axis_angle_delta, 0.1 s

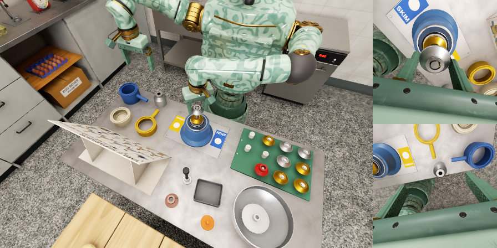R 440 -332 324, -1 1 -100, 0 -100 -1, 110. L 464 -62 191, 0 0 -100, 67 -74 0, 55. Base. Camera 900 115 758, -50 -27 -82, -42 90 -4

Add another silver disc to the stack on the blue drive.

left position: 0.0 0.0 -1.9; rotation: -0.38 -0.84 0.38 0.2; gripper: 4.5
